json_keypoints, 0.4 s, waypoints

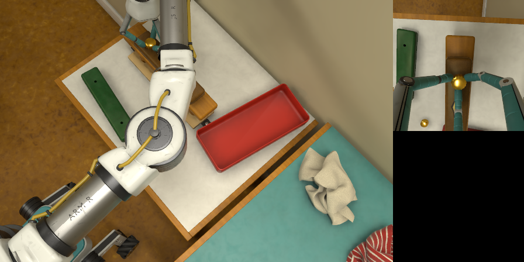R 675 14 136, 0 0 -100, 81 -59 0, 23, tips 0 -18 198, 15 10 199, -16 9 198. Camera 314 -411 1018, 27 18 -94, 64 -76 3
{"arm": {"points": [674.8, 14.1, 256.0, 657.6, 26.7, 136.0, 692.4, 1.1, 136.1], "thumb": [0.0, -18.0, 198.4], "index": [15.5, 9.7, 198.6], "middle": [-15.5, 8.6, 198.3]}}

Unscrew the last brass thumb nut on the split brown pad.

{"arm": {"points": [676.0, 14.1, 255.8, 657.0, 6.1, 135.7, 695.2, 22.6, 135.8], "thumb": [0.0, -19.3, 198.6], "index": [15.6, 10.5, 198.6], "middle": [-16.6, 8.6, 198.4]}}
